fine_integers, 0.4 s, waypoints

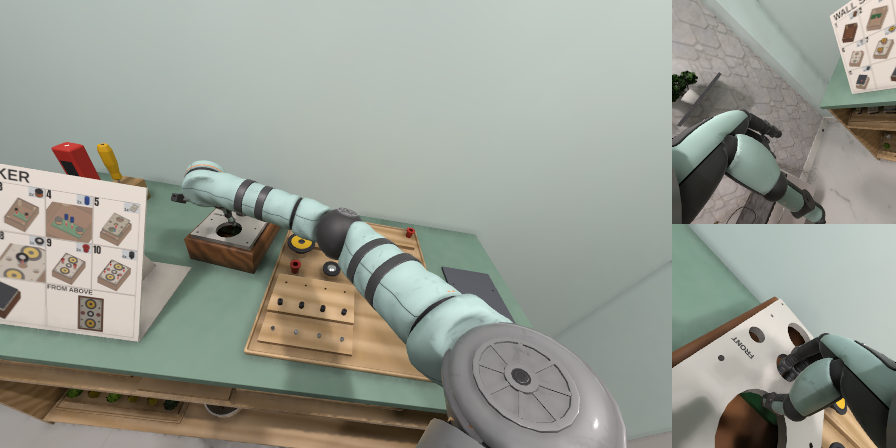R 713 -259 87, 1 -8 -100, 64 -77 6, 21, tips 14 22 104, 19 56 105, 4 57 105. L 480 453 317, 14 3 -99, -97 -20 -14, 61, tips 13 11 103, 13 -89 104, 5 -37 63. Base. Head -43 29. Camera 184 -61 527, 51 -60 -62, -66 -73 16
71317,-25896,8690,28867,10380,-255,2149,1400,2231,10399,1852,5569,10519,402,5713,10489,47995,45261,31696,-23536,19125,-1342,6098,1291,1073,10317,1297,-8893,10387,501,-3677,6280,0,0,0,-7492,5006

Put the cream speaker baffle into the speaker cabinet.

71236,-25917,8252,29019,10389,376,660,1693,4882,9302,1725,3626,9743,412,4785,10116,48033,45264,31673,-23538,19131,-1325,6103,1271,1081,10343,1366,-8868,10405,554,-3619,6288,-5,-10,5,-7472,5006
